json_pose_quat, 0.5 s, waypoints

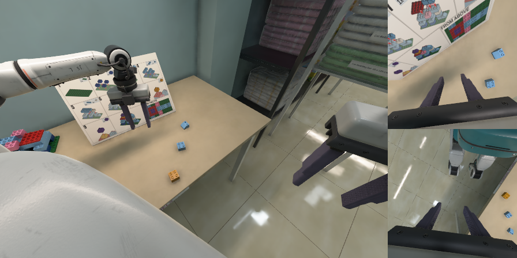R 349 -120 233, 0 0 -100, 0 100 0, 70. L 390 440 88, -7 -6 -100, 64 -76 0, 54. Base. Head 30 47. Camera 139 40 504, 60 34 -73, 50 -87 0
{"right": {"position": [0.349, -0.120, 0.233], "rotation": [0.000, 0.000, 1.000, 0.001], "gripper": 0.070}, "left": {"position": [0.390, 0.440, 0.088], "rotation": [0.015, 0.938, 0.343, -0.041], "gripper": 0.054}, "base": [0.000, 0.000, 0.000], "head": [0.524, 0.813]}

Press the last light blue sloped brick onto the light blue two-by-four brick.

{"left": {"position": [0.422, 0.417, 0.086], "rotation": [0.013, 0.968, 0.247, -0.049]}}
